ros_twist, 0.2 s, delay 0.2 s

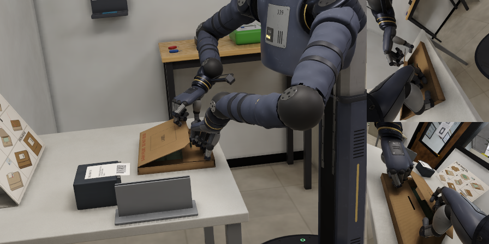R 368 -149 60, 26 15 -96, 87 40 30, 29, tips 16 18 107, 16 79 108, 6 44 77, -10 40 66, -22 39 60. L 371 7 18, 31 -6 -95, 16 99 -1, 9, tips 15 -30 103, 18 -63 104, 7 -43 72, -10 -40 65, -21 -39 58. Camera 812 1284 616, -27 -90 -34, -94 32 -9

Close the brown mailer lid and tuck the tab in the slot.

right_twist: {linear: {x: -0.015, y: -0.010, z: -0.011}, angular: {x: -0.22, y: 0.31, z: 0.11}}
right_gripper: {position: 0.026}
right_thumb: {thumb_x: 0.000, thumb_y: 0.000, thumb_z: 0.000}
right_index: {index_x: -0.001, index_y: -0.008, index_z: 0.001}
right_middle: {middle_x: 0.000, middle_y: 0.000, middle_z: 0.000}
right_ring: {ring_x: 0.000, ring_y: 0.000, ring_z: 0.000}
right_little: {little_x: 0.000, little_y: 0.000, little_z: 0.000}
left_twist: {linear: {x: 0.000, y: 0.000, z: 0.000}, angular: {x: 0.00, y: 0.00, z: 0.00}}
left_gripper: {position: 0.013}
left_thumb: {thumb_x: 0.000, thumb_y: 0.000, thumb_z: 0.000}
left_index: {index_x: 0.000, index_y: 0.000, index_z: 0.000}
left_middle: {middle_x: 0.000, middle_y: 0.000, middle_z: 0.000}
left_ring: {ring_x: 0.000, ring_y: 0.000, ring_z: 0.000}
left_little: {little_x: 0.000, little_y: 0.000, little_z: 0.000}
